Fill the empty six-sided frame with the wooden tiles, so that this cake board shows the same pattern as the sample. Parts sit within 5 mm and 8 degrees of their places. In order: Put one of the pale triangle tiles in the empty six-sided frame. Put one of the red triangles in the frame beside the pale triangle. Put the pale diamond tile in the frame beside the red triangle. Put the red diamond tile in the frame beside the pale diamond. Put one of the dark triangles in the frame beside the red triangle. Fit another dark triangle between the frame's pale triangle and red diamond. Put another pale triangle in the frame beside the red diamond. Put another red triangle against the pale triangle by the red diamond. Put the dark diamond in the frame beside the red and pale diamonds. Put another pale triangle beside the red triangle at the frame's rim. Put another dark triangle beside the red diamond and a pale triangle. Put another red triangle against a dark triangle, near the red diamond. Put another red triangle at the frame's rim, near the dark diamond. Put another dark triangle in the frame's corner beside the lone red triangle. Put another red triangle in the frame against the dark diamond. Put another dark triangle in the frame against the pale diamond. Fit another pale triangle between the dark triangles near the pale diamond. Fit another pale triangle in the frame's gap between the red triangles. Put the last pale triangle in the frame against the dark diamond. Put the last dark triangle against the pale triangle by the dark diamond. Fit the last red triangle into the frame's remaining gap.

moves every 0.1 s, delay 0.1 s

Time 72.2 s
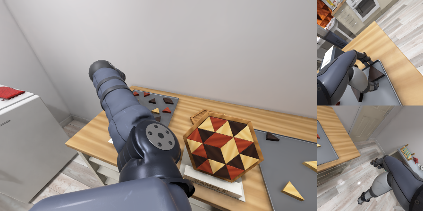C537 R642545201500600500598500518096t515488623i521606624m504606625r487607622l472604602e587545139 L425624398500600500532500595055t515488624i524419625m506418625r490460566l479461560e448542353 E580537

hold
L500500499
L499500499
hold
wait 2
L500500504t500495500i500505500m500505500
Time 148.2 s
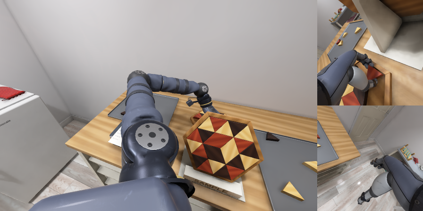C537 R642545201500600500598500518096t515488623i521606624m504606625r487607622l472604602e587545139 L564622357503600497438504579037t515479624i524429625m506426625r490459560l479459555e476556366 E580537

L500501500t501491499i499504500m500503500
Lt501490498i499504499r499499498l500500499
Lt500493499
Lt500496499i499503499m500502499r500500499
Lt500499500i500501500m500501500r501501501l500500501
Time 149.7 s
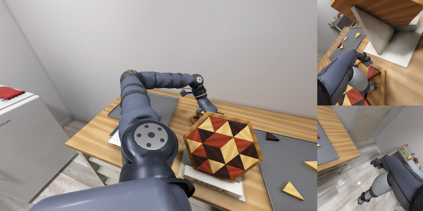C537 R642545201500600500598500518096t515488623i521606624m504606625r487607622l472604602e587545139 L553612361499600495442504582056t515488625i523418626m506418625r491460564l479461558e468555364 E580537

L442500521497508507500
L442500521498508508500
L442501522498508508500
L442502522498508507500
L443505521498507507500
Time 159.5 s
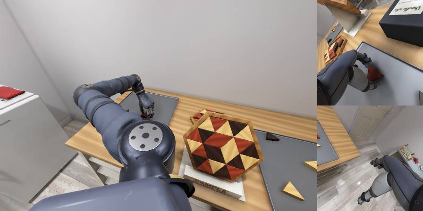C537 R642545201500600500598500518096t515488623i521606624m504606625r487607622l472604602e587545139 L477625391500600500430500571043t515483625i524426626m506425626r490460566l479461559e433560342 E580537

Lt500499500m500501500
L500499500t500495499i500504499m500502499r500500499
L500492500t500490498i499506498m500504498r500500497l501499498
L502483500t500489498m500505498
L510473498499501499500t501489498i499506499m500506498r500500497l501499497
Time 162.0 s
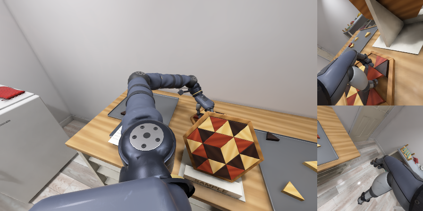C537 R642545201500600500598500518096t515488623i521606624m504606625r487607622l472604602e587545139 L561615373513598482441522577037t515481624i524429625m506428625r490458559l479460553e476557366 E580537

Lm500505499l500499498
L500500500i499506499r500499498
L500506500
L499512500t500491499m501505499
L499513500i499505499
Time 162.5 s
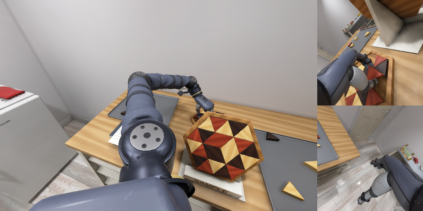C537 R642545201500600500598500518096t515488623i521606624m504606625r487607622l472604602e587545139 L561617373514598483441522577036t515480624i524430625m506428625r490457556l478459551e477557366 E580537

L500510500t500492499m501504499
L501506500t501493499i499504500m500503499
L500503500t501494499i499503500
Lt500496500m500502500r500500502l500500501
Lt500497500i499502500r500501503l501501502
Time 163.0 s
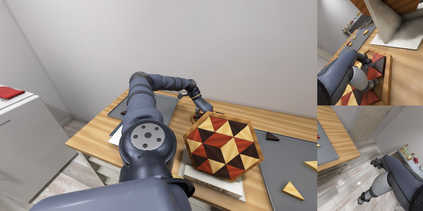C537 R642545201500600500598500518096t515488623i521606624m504606625r487607622l472604602e587545139 L561621373514597482441522577037t515480624i524429626m506428625r490457557l478459551e478557366 E580537

L500501499m501501500r500501504l501501503
Lt500498499r500501503l501501503
Li500501499r500501503l500501503
hold
Lt500498500r500501502l500501502
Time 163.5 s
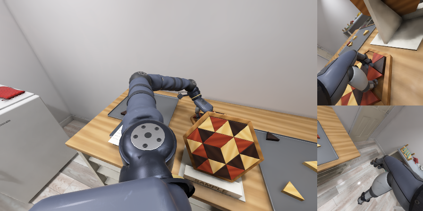C537 R642545201500600500598500518096t515488623i521606624m504606625r487607622l472604602e587545139 L561621373514597482441522577038t515481624i524429625m506428625r490459562l479460556e478557366 E580537

Lt501493500i499503500m500502500r500500501
Li499503500l501500500
Lt500498500i500501500m500501500r500500499l500500499
Lt500502500i500499500m500499500
L501500499t500503500i500498500m500498500
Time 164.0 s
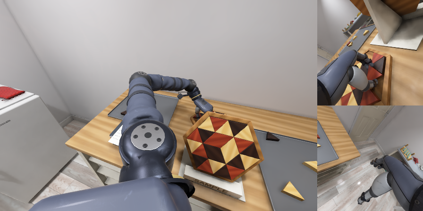C537 R642545201500600500598500518096t515488623i521606624m504606625r487607622l472604602e587545139 L561621373514597482441522577038t515482625i524429626m506428625r490460562l478461556e478557366 E580537

L501498499t500504500i500496500m500496500
L500491500500498500500t500505499i500495499m500495500
L499480501500494500500t500506500i500491500m500492500r500500502l500500502
L496467506500485500500t500503500
L492458514501477501500
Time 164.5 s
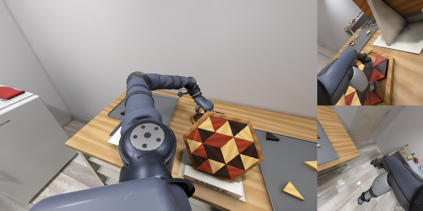C537 R642545201500600500598500518096t515488623i521606624m504606625r487607622l472604602e587545139 L561616373514598483436522573052t515488624i524421625m506421625r490460563l478461557e475557366 E580537

L485457526501471501500r500500502l501500502e464502488
L478461537501467501500r500500502e464503487
L472470545500465502500e467501486
L468479547500465502500
L467487546501464502500i499500500
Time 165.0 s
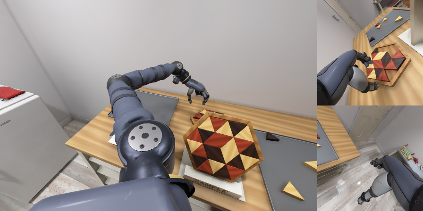C537 R642545201500600500598500518096t515488623i521606624m504606625r487607622l472604602e587545139 L550596391518598494405519526055t515488624i524418626m506418625r490460565l479461559e457558359 E580537

L466492543501464502500
L465496537500464502500
L465499533500464502500
L466500528500464502500
L467499523499466502500
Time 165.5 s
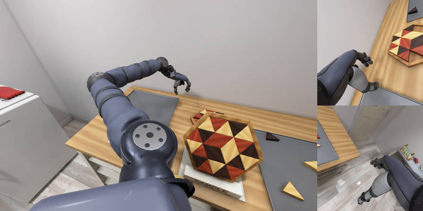C537 R642545201500600500598500518096t515488623i521606624m504606625r487607622l472604602e587545139 L532593412514599506409515461055t515488624i523418626m506418625r490460566l479461559e443552351 E580537

L469500519499468502500e490476488
L471500516499469501500e493479490
L472500512499470501500
L471500510499470501500
L468501508499468501500
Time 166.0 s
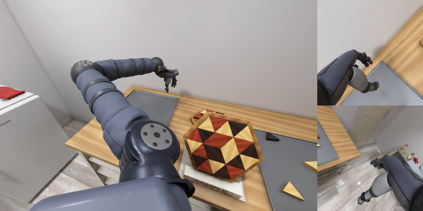C537 R642545201500600500598500518096t515488623i521606624m504606625r487607622l472604602e587545139 L513593422506599510450512414055t515488624i523418626m506418625r490460566l479461559e438537344 E580537

L466500507498466501500
L464500504498465500500e499492496
L462500502498464500500e498495496
L460500498498463500500
L458500494498463500500
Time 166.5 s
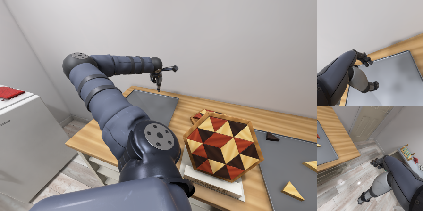C537 R642545201500600500598500518096t515488623i521606624m504606625r487607622l472604602e587545139 L493593424500600509513509401055t515488624i523418626m506418625r490460566l479461559e437532341 E580537

L457500490498463500500
L455501487497463500500
L453504482497463499500
L452507478498463499500
L451512474498463499500
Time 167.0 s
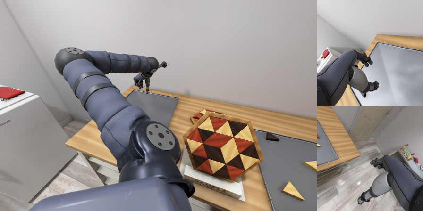C537 R642545201500600500598500518096t515488623i521606624m504606625r487607622l472604602e587545139 L469594416497600505572506431055t515488624i523418626m506418625r490460566l479461559e435528337 E580537

L450517470497463498500
L453526469498464498500
L457533470498465498500
L467540475498468498500e495516502
L478542482499471498500e498522508
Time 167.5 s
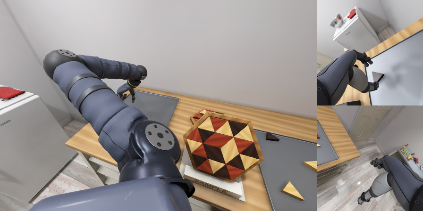C537 R642545201500600500598500518096t515488623i521606624m504606625r487607622l472604602e587545139 L445609401499600501599501489055t515488624i523418626m506418625r490460566l479461559e431531334 E580537

L489539490499477499500
L495533495499483500500
L499523498499491500500
L500514499
L500506499
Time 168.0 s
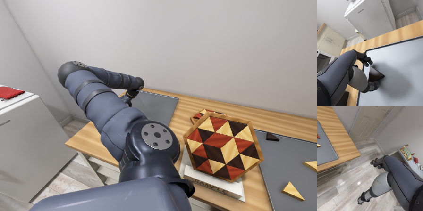C537 R642545201500600500598500518096t515488623i521606624m504606625r487607622l472604602e587545139 L442624398500600500599500515055t515488624i523418626m506418625r490460566l479461559e432538339 E580537

hold
L500500500
hold
Lt500496500i500504500m501504500
L501501500500498500500t500495500i500505500m501505500
L501501500500496500500t500495500m500505500
Lt500496500i500505500m500505500
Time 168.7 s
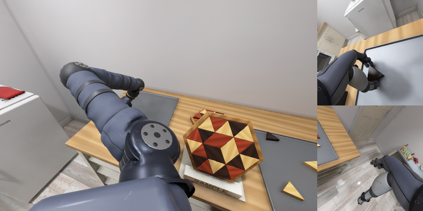C537 R642545201500600500598500518096t515488623i521606624m504606625r487607622l472604602e587545139 L442625398500600500598500517046t515484624i523423626m507423625r490460566l479461559e433539340 E580537

Lt500496500i500505500m500505500
Lt500496500
Lt500499500i500501500m500501500
L501500500t500495499i500502499m500502499r500500499l500500499
L501499500t501490498i500504499m500504498r500500497l500500497
L500493500t501489498i500505499l501500497
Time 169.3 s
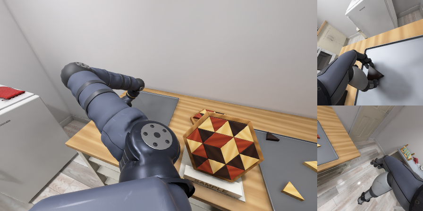C537 R642545201500600500598500518096t515488623i521606624m504606625r487607622l472604602e587545139 L442625398500600500598500518040t515482625i524426626m506426625r490460565l479461559e433540340 E580537

L499486500t501489498i499507499m500506499r500500497
L500481500r500500497l501499498
L500479499l500500498
L499483500r500500497l500500498
L500489500r500500497l500500498
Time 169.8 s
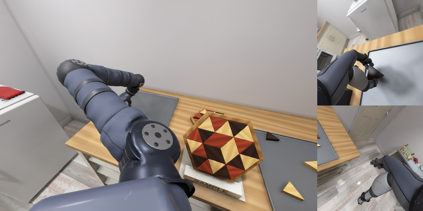C537 R642545201500600500598500518096t515488623i521606624m504606625r487607622l472604602e587545139 L442617398500600500598500518036t515479624i524428625m506428625r490460561l479461555e432536338 E580537

L500495500
L500498500r499499498l500499498
hold
hold
R500499500 Lt500490498r500499499l500499499
R500495500e501497501 L500495500e498498499
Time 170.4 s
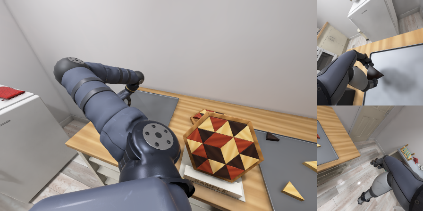C537 R642545201500600500598500518096t515488623i521606624m504606625r487607622l472604602e587545139 L443614398500600500598500518036t515479624i524428625m506428625r490459557l479460552e432535338 E580537

R500487500e501489501 L500487500e498490499
R500480500e500480500 L499480500r500499499l500499499e499480499
R500474500e500475501 L499475500e500476499
R500473499e500475501 L500474500e500476499
R500476500e500477501 L500475500e500477499
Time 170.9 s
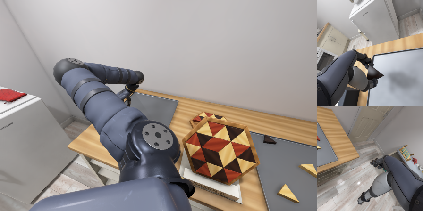C537 R643544201500600500598500518096t515488623i521606624m504606625r487607622l472604602e588543140 L442613398500600500598500518036t515479624i524428625m506428625r490458556l478458551e432534337 E580537

R500480500e500480500 L500479500e500479499
R500484500e500483499 L500484499e500482500
R500491500e500488498 L500491499e500487501
hold
hold
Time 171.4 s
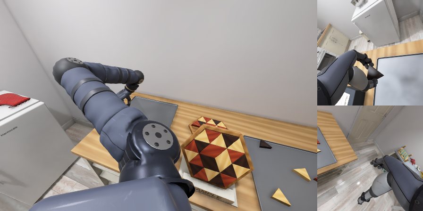C537 R643545201500600500598500518096t515488623i521606624m504606625r487607622l472604602e587545140 L442614398500600500598500518036t515479624i524428625m506428625r490458556l478458551e432536337 E580537

hold
hold
L500499500
B500500496
B500500486
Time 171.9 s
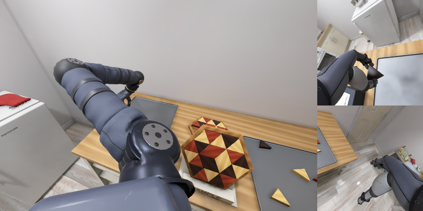C537 R643545201500600500598500518096t515488623i521606624m504606625r487607622l472604602e587545140 L442614398500600500598500518036t515479624i524428625m506428625r490458556l478458551e432536337 E580537

B500500472
R500500498 L502499500 B500500459
R500500497 B500500448
B500500439
R500500498 B500500432
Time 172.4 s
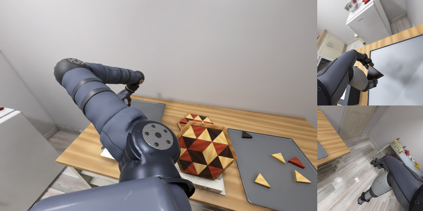C537 R642545200500600500598500518096t515488623i521606624m504606625r487607622l472604602e589545142 L443614398500600500598500518036t515479624i524428625m506428625r490458556l478458551e430536336 E580537

L501500500 B500500427
B500500423
B500500423
B500500425
B500500429
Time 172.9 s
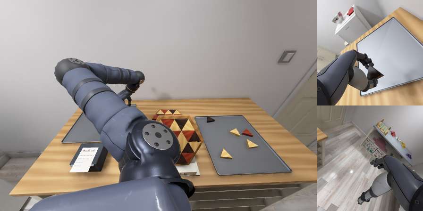C537 R642545200500600500598500518096t515488623i521606624m504606625r487607622l472604602e589545142 L443614398500600500598500518036t515479624i524428625m506428625r490458556l478458551e429536336 E580537

B500500435
B500500443
L499500500 B500500454
B500500465
R500499501 L498500500 B500500478
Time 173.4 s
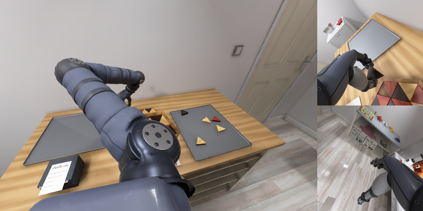C537 R642545200500600500598500518096t515488623i521606624m504606625r487607622l472604602e587545139 L443614398500600500598500518036t515479624i524428625m506428625r490458556l478458551e432536338 E580537

R500499502
L498500500 B506500499
R499500502 B517500501
B529500501
B539500501
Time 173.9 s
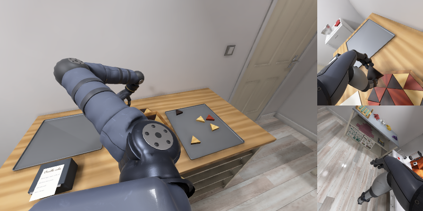C537 R643544201501600500598499518096t515488623i521606624m504606625r487607622l472604602e589545139 L443615398500600500598500518036t515479624i524428625m506428625r490458556l478458551e434536338 E580537

B548500500
B556500500
B562500500
R501500500 B565500500
B566500500
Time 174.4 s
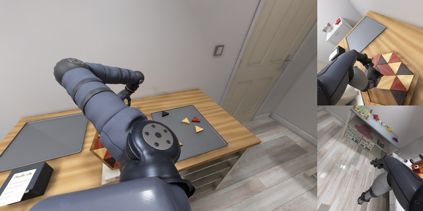C537 R642545201500600500598500518096t515488623i521606624m504606625r487607622l472604602e588545139 L443615398500600500598500518036t515479624i524428625m506428625r490458556l478458551e432536337 E580537

B565500500
B562500500
B556500500
B548500500
B539500500
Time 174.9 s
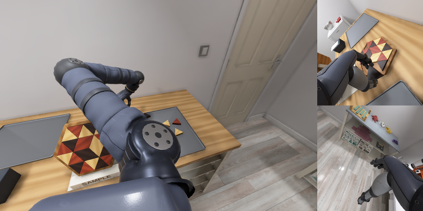C537 R642546201500600500598500518096t515488623i521606624m504606625r487607622l472604602e586545139 L442614398499600500598501518036t515479624i524428625m506428625r490458556l478458551e431536337 E580537

B528500500
B516500500
B506500502
B500500513
B499500531
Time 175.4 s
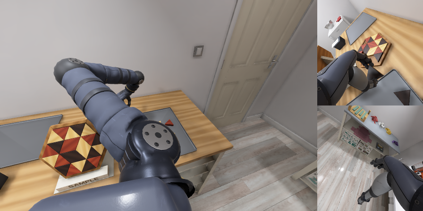C537 R642545201500600500598500518096t515488623i521606624m504606625r487607622l472604602e587545139 L442614398500600500598501518036t515479624i524428625m506428625r490458556l478458551e432536338 E580537

R499500502 L498500500501499499500 B500500548
L499501500 B500500559
L499501500 B500500565
R500499501 B500500566
B500500561
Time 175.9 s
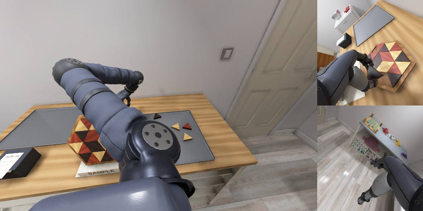C537 R642545201500600500598500518096t515488623i521606624m504606625r487607622l472604602e585545137 L442615397500600500598500519036t515479624i524428625m506428625r490458556l478458551e434536338 E580537

B500500551
R500500498 B500500536
L502499500 B500500518
L503499500
R500500497
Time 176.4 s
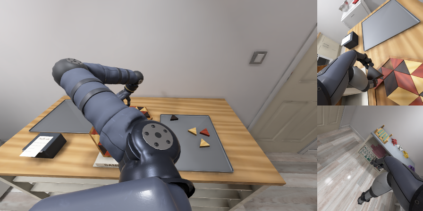C537 R643545201500600500598500518096t515488623i521606624m504606625r487607622l472604602e588545139 L442615398501600500598499519036t515479624i524428625m506428625r490458556l478458551e432536337 E580537

L501499499500500501500
hold
hold
hold
hold
L502508499500499500500
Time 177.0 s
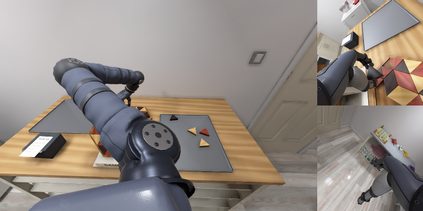C537 R642545201500600500598500518096t515488623i521606624m504606625r487607622l472604602e587545139 L443614398500600500598500519036t515479624i524428625m506428625r490458556l478458551e432536337 E580537

L506517499500497500500
L521521500500493500500
L536521500500490500500
L544518499500489500500
L544515498499489500500
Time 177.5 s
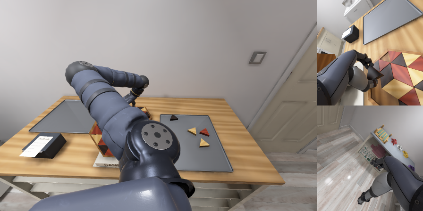C537 R643545201500600500598500518096t515488623i521606624m504606625r487607622l472604602e588545139 L451623397500600501596500528036t515479624i524428625m506428625r490458556l478458551e437540344 E580537

L533517498500490500500
L519522499500493500500
L508520500500496499500e509511508
L503514500500498499500
L500507499500499500500
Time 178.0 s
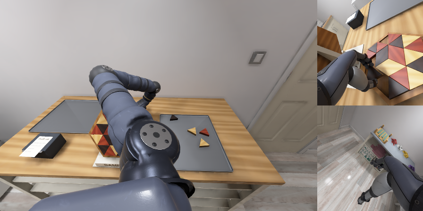C537 R642545201500600500598500518096t515488623i521606624m504606625r487607622l472604602e587545139 L466633397500600500591500542036t515479624i524428625m506428625r490458556l478458551e447547353 E580537

L500502499
hold
hold
L500505500500499500500
L500509501500498499500
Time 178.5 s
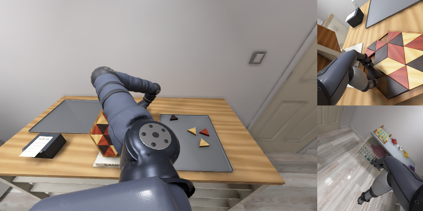C537 R642545201500600500598500518096t515488623i521606624m504606625r487607622l472604602e587545139 L466635397500600500590500543036t515479624i524428625m506428625r490458556l478458551e448548354 E580537

L500508501
L500504500500499500500
L500502500
L499500502
L499500503
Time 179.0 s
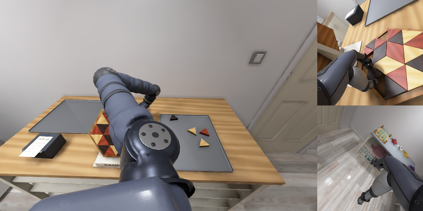C537 R642545201500600500598500518096t515488623i521606624m504606625r487607622l472604602e587545139 L466638397500600500589500545036t515479624i524428625m506428625r490458556l478458551e449549355 E580537

L499500502500500501500t502490499i498506499r500499500
L501501501497500506500
L503503502495500511500
L505504503494500513500
L504504502494500513500t500492499i499505499m501503499
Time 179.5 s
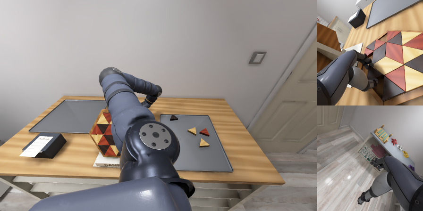C537 R642545201500600500598500518096t515488623i521606624m504606625r487607622l472604602e587545140 L466639398490599495589511545036t516480624i523428625m506429625r490457556l478458551e457551360 E580537

L503503501496500508500t500494499i499504499
Lt500495499i499503499m501502499l501500501
L500500500t499497499r500501501l501501502
Lt499494499i499505499m500504499r500501502
Lt500491499i499506500m500505499r500500501l500500501
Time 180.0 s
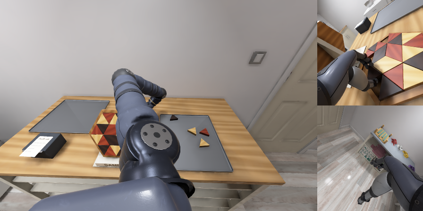C537 R642545201500600500598500518096t515488623i521606624m504606625r487607622l472604602e587545140 L467639399480598490587522544037t516480624i523428625m506428625r490457557l479459552e462552362 E580537

Lt500490498i499506499r499500499l500500499
L500500500t500495499i500503499m501503499r500500499l500500499
L499500500t500501500i500500499m501500500l501500500
Lt500502500i500498500m500498500l500500501
L499500500t500504500i499497500m500497500
